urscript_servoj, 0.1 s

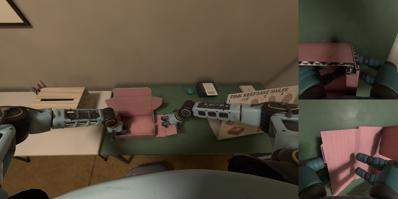R joints 51 53 -95 99 72 -43 -38, 384 -170 7, 3 34 -94, 9 94 34, 30, tips 19 -23 109, 19 23 109, -19 23 109, -19 -23 109. L joints 70 34 -119 95 66 -52 -22, 386 149 -5, 0 -1 -100, 9 100 -1, 13, tips 19 14 109, 19 -15 109, -19 -14 109, -19 15 109. Torso joints 793. Base. Head -8 55. Camera 122 -11 703, 57 -8 -82, -14 -99 0
servoj([0.8820, 0.9311, -1.6517, 1.7196, 1.2568, -0.7521, -0.6715]) # right
rq_move(188) # right
set_thumb([0.019, -0.023, 0.109]) # right
set_index([0.019, 0.023, 0.109]) # right
set_middle([-0.019, 0.023, 0.109]) # right
set_ring([-0.019, -0.023, 0.109]) # right
servoj([1.2258, 0.5986, -2.0789, 1.6502, 1.1547, -0.9144, -0.3891]) # left
rq_move(224) # left
set_thumb([0.019, 0.014, 0.109]) # left
set_index([0.019, -0.015, 0.109]) # left
set_middle([-0.019, -0.014, 0.109]) # left
set_ring([-0.019, 0.015, 0.109]) # left
set_torso([0.793])
set_base([0.000, 0.000, 0.0000])
set_head([-0.1370, 0.9605])

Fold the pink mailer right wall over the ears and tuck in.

servoj([0.9672, 0.8929, -1.6768, 1.7932, 1.1704, -0.9016, -0.5030]) # right
rq_move(187) # right
servoj([1.2115, 0.5805, -2.0839, 1.6242, 1.1466, -0.9100, -0.3850]) # left
rq_move(209) # left
set_thumb([0.019, 0.014, 0.108]) # left
set_index([0.019, -0.022, 0.116]) # left
set_middle([-0.019, -0.021, 0.115]) # left
set_ring([-0.019, 0.014, 0.109]) # left
set_head([-0.1359, 0.9604])
